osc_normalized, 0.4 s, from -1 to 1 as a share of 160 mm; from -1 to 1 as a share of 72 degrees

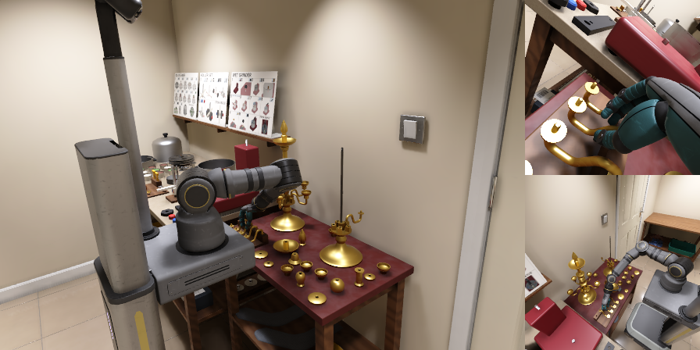R 374 313 60, -18 11 -98, -2 99 12, 16, tips 13 26 104, 20 53 105, 6 54 105. Base. Camera -271 -860 704, 51 80 -31, 83 -55 -6

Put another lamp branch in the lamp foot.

[0.000, 0.003, -0.056, 0.000, 0.000, 0.000, 0.61, 0.000, 0.000, 0.000, 0.000, 0.000, 0.000, 0.000, 0.000, 0.000, 0.000, 0.000, 0.000]
